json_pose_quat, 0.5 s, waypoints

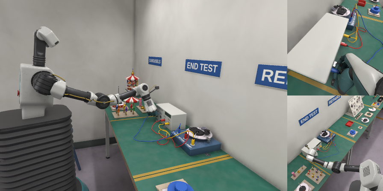R 726 -306 832, 47 18 -86, -29 -90 -34, 3, tips 15 35 105, 18 61 109, 7 45 63, -11 43 56, -22 42 51. Base. Camera -52 -1199 1281, 58 78 -25, 81 -59 3
{"arm": {"position": [0.726, -0.306, 0.832], "rotation": [0.136, -0.948, 0.184, -0.223], "gripper": 0.003, "thumb": [0.015, 0.035, 0.105], "index": [0.018, 0.061, 0.109], "middle": [0.007, 0.045, 0.063], "ring": [-0.011, 0.043, 0.056], "little": [-0.022, 0.042, 0.051]}, "base": [0.000, 0.000, 0.000]}

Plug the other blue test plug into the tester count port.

{"arm": {"position": [0.706, -0.317, 0.872], "rotation": [0.137, -0.949, 0.179, -0.222], "gripper": 0.021, "thumb": [0.016, 0.018, 0.108], "index": [0.016, 0.076, 0.110], "middle": [0.006, 0.044, 0.072], "ring": [-0.010, 0.041, 0.062], "little": [-0.021, 0.040, 0.058]}, "base": [0.000, -0.001, 0.000]}
